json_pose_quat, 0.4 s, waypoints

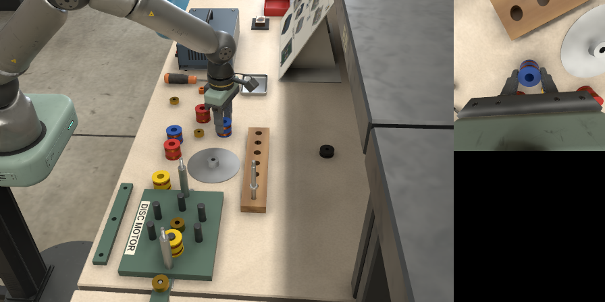R 588 84 32, 0 0 -100, -34 -94 0, 41. Camera 726 -932 782, -10 76 -64, 99 10 -4
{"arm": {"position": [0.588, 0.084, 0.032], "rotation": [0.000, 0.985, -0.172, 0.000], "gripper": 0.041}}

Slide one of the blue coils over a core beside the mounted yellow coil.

{"arm": {"position": [0.587, 0.079, 0.044], "gripper": 0.031}}
